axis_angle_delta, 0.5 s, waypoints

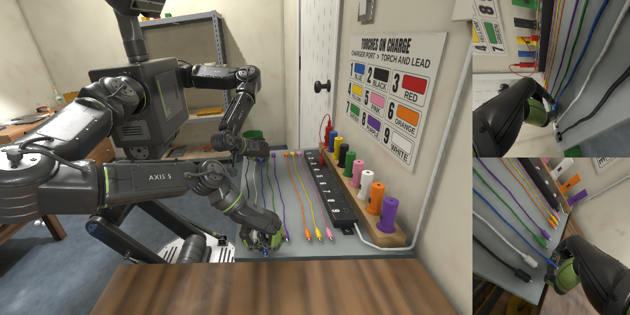R 408 -387 804, 4 -25 -97, 99 10 2, 0, tips 18 35 106, 19 57 108, 6 44 66, -10 40 59, -21 40 53. L 383 51 817, 1 70 -71, -100 -6 -7, 3, tips 13 -34 124, 16 -60 127, 7 -44 66, -10 -40 58, -21 -40 53. Base. Camera 440 -770 1241, -17 88 -44, 99 13 -11

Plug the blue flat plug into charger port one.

right position: -0.1 0.5 3.0; gripper: 0.0; thumb: 0.0 0.2 -0.1; index: 0.0 -0.3 -0.1; middle: 0.0 0.1 -0.1; ring: -0.1 0.2 -0.1; little: 0.0 0.0 0.0
left position: 0.0 -0.6 2.9; rotation: 0.72 -0.62 0.30 0.4; gripper: 0.0; thumb: 0.1 -0.7 -0.2; index: 0.1 0.9 -0.3; middle: 0.0 0.0 -0.1; ring: -0.1 -0.2 0.0; little: 0.0 0.0 0.0
base: 0.0 0.0 0.0
